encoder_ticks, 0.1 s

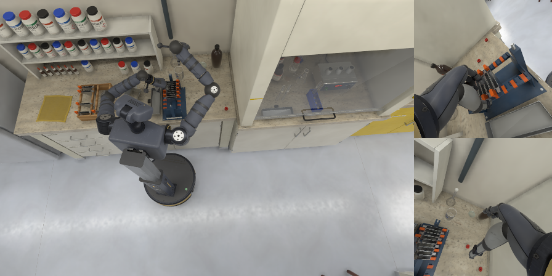R joints 107 28 -69 85 -109 98 -128, 599 -118 478, 0 0 -100, 100 0 0, 96, tips 15 -12 123, 21 106 124, 4 106 125, -13 107 122, -28 104 102. L joints 57 29 -53 109 70 -80 -11, 479 22 205, 4 3 -100, -25 97 2, 27, tips 15 -18 124, 15 -76 126, 6 -44 73, -10 -41 64, -21 -39 57. Torso joints 838. Base. Camera -382 -475 1690, 35 7 -93, 18 -98 -1
3260,2370,1258,3016,809,3167,593,96,15,-12,123,21,106,124,4,106,125,-13,107,122,-28,104,102,2693,2377,1446,3291,2850,1141,1927,27,15,-18,124,15,-76,126,6,-44,73,-10,-41,64,-21,-39,57,838,0,0,2048

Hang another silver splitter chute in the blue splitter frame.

3261,2371,1258,3016,809,3168,593,96,15,-12,123,21,106,124,4,106,125,-13,107,122,-28,104,102,2653,2502,1484,3343,2907,1167,1858,27,15,-18,124,15,-76,126,7,-44,74,-10,-41,65,-21,-39,59,837,0,0,2048
